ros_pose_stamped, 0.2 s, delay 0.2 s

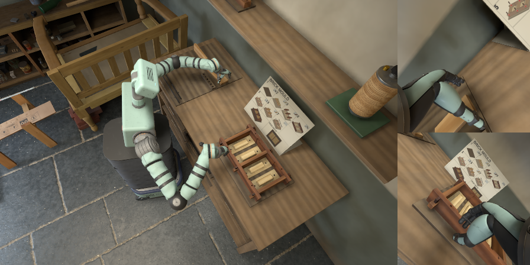R 473 -268 145, -1 0 -100, 94 34 -1, 22, tips 12 22 104, 18 57 105, 3 56 105. L 627 308 126, 0 0 -100, -94 -35 0, 81, tips 13 9 104, 18 -86 105, 3 -88 105. Base. Camera 250 -798 1388, 8 49 -87, 99 -17 0
right_pose: {position: {x: 0.4732, y: -0.2679, z: 0.1449}, orientation: {x: -0.575, y: -0.818, z: 0.002, w: 0.003}}
right_gripper: {position: 0.0219}
right_thumb: {thumb_x: 0.0123, thumb_y: 0.0221, thumb_z: 0.1041}
right_index: {index_x: 0.0180, index_y: 0.0569, index_z: 0.1052}
right_middle: {middle_x: 0.0032, middle_y: 0.0563, middle_z: 0.1053}
left_pose: {position: {x: 0.6272, y: 0.3082, z: 0.1260}, orientation: {x: -0.823, y: 0.568, z: -0.002, w: 0.000}}
left_gripper: {position: 0.0806}
left_thumb: {thumb_x: 0.0126, thumb_y: 0.0093, thumb_z: 0.1036}
left_index: {index_x: 0.0179, index_y: -0.0860, index_z: 0.1053}
left_middle: {middle_x: 0.0033, middle_y: -0.0883, middle_z: 0.1055}
base: {forward: 0.0000, left: 0.0000, turn_left: 0.000}

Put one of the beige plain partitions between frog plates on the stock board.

right_pose: {position: {x: 0.4734, y: -0.2684, z: 0.1445}, orientation: {x: -0.576, y: -0.818, z: 0.001, w: 0.004}}
right_gripper: {position: 0.0220}
right_thumb: {thumb_x: 0.0122, thumb_y: 0.0214, thumb_z: 0.1044}
right_index: {index_x: 0.0180, index_y: 0.0571, index_z: 0.1052}
right_middle: {middle_x: 0.0033, middle_y: 0.0562, middle_z: 0.1049}
left_pose: {position: {x: 0.6275, y: 0.3074, z: 0.1261}, orientation: {x: -0.823, y: 0.569, z: -0.001, w: 0.001}}
left_thumb: {thumb_x: 0.0126, thumb_y: 0.0095, thumb_z: 0.1036}
left_index: {index_x: 0.0179, index_y: -0.0880, index_z: 0.1052}
left_middle: {middle_x: 0.0033, middle_y: -0.0885, middle_z: 0.1054}
base: {forward: -0.0249, left: 0.0834, turn_left: 0.050}
